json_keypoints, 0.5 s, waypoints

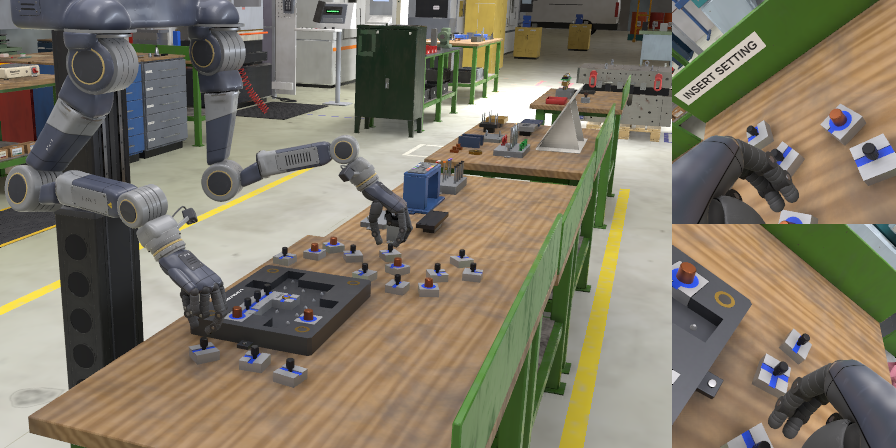R 324 -283 68, 0 0 -100, 100 -8 0, 21, tips 15 29 124, 24 65 125, 6 65 125, -10 40 66, -22 39 60. L 489 282 90, 0 -1 -100, -99 -14 0, 26, tips 15 -27 124, 24 -67 125, 7 -68 125, -10 -40 66, -22 -39 59. Base. Camera 1036 -1453 640, -35 90 -27, 93 37 2
{"right": {"points": [323.6, -282.8, 187.6, 303.0, -281.3, 67.6, 344.3, -284.8, 67.6], "thumb": [15.0, 28.8, 124.0], "index": [23.8, 65.1, 125.2], "middle": [6.5, 65.5, 125.1], "ring": [-9.7, 40.3, 66.4], "little": [-21.6, 39.3, 60.0]}, "left": {"points": [488.7, 283.0, 210.4, 466.4, 278.5, 90.3, 511.9, 284.8, 90.4], "thumb": [14.5, -26.5, 124.0], "index": [23.8, -67.1, 125.0], "middle": [6.6, -67.9, 125.5], "ring": [-9.8, -40.1, 65.7], "little": [-21.5, -39.4, 59.4]}, "base": [0.0, 0.0, 0.000]}

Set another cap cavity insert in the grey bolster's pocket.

{"right": {"points": [323.7, -283.0, 187.4, 303.0, -281.4, 67.4, 344.4, -284.9, 67.5], "thumb": [15.0, 29.0, 124.0], "index": [23.3, 64.7, 125.1], "middle": [6.5, 65.1, 125.2], "ring": [-9.7, 40.4, 65.7], "little": [-20.9, 39.3, 59.7]}, "left": {"points": [503.2, 317.8, 187.9, 481.3, 310.0, 67.9, 524.6, 325.6, 67.8], "thumb": [14.6, -26.4, 124.0], "index": [23.8, -67.0, 124.9], "middle": [6.6, -68.0, 125.4], "ring": [-9.8, -40.2, 65.5], "little": [-21.2, -39.3, 58.5]}}
